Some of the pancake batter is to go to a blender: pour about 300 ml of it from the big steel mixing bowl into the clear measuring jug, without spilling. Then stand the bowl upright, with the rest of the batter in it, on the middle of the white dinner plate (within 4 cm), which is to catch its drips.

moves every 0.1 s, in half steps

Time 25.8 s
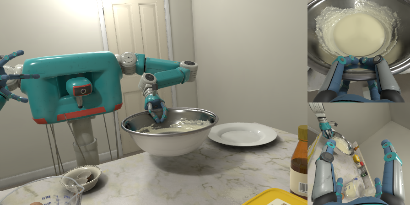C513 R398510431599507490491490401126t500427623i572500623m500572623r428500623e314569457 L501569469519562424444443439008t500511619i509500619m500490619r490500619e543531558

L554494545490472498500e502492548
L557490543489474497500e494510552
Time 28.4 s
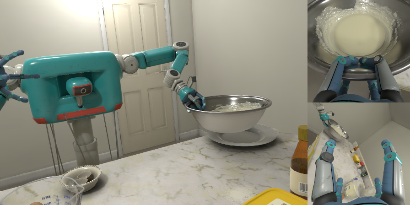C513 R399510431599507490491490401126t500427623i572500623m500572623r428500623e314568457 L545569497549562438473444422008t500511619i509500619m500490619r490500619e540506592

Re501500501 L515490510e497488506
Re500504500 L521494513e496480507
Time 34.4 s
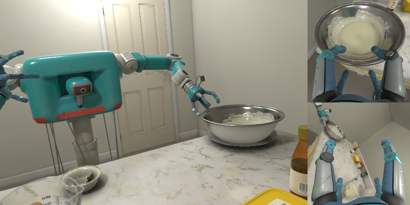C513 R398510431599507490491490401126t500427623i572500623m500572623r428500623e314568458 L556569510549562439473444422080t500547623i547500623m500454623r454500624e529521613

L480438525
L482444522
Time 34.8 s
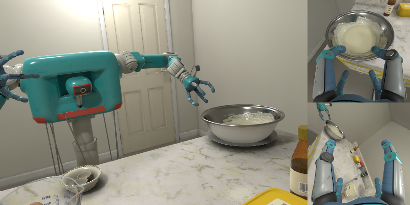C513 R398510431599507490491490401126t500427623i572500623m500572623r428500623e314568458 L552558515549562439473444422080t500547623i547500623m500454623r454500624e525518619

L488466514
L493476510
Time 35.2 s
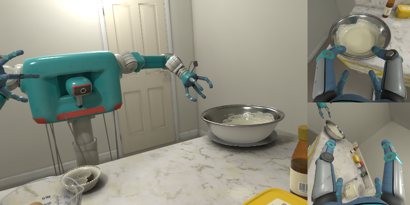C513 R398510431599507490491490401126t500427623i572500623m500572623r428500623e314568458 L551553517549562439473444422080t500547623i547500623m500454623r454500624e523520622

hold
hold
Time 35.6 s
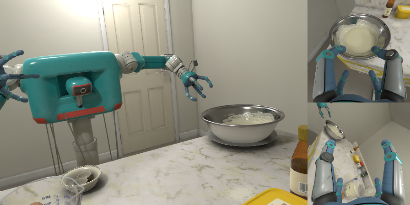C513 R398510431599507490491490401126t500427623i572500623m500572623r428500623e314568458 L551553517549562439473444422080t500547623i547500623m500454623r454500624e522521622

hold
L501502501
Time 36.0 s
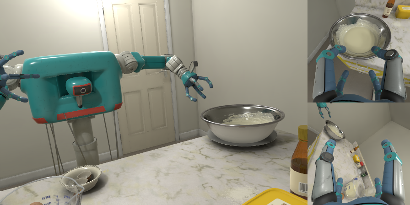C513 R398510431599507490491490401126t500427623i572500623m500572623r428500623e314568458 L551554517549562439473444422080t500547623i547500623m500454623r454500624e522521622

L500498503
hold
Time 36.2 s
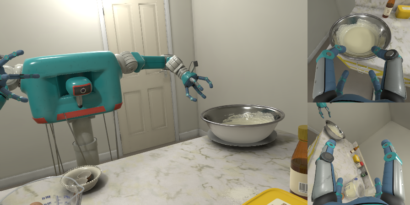C513 R398510431599507490491490401126t500427623i572500623m500572623r428500623e314568458 L551554517549562439473444422080t500547623i547500623m500454623r454500624e522521622

hold
hold
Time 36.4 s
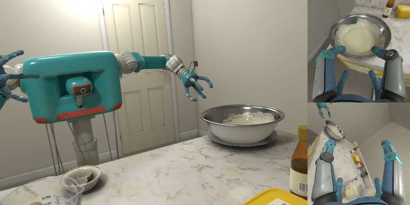C513 R398510431599507490491490401126t500427623i572500623m500572623r428500623e314568458 L551554517549562439473444422080t500547623i547500623m500454623r454500624e522521622

hold
hold
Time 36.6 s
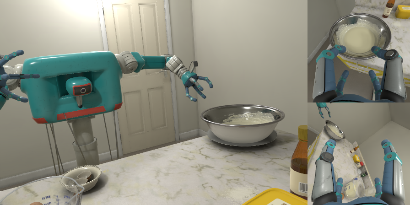C513 R398510431599507490491490401126t500427623i572500623m500572623r428500623e314568458 L551554517549562439473444422080t500547623i547500623m500454623r454500624e522521622

hold
hold
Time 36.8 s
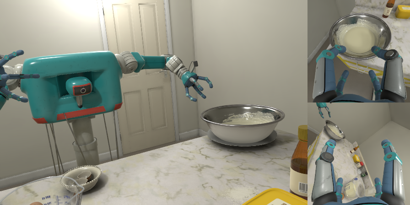C513 R398510431599507490491490401126t500427623i572500623m500572623r428500623e314568458 L551554517549562439473444422080t500547623i547500623m500454623r454500624e522521622

hold
hold
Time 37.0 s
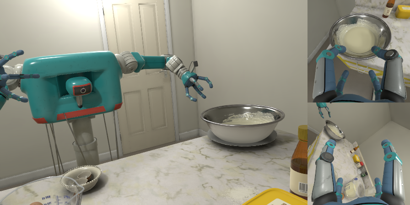C513 R398510431599507490491490401126t500427623i572500623m500572623r428500623e314568458 L551554517549562439473444422080t500547623i547500623m500454623r454500624e522521622

hold
hold
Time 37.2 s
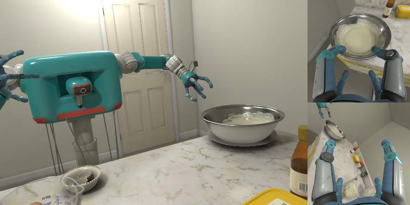C513 R398510431599507490491490401126t500427623i572500623m500572623r428500623e314568458 L551554517549562439473444422080t500547623i547500623m500454623r454500624e522521622

hold
hold
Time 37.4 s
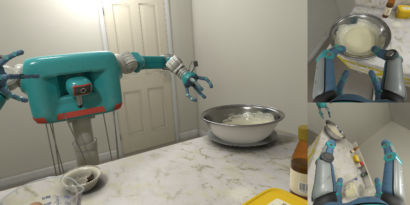C513 R398510431599507490491490401126t500427623i572500623m500572623r428500623e314568458 L551554517549562439473444422080t500547623i547500623m500454623r454500624e522521622

done
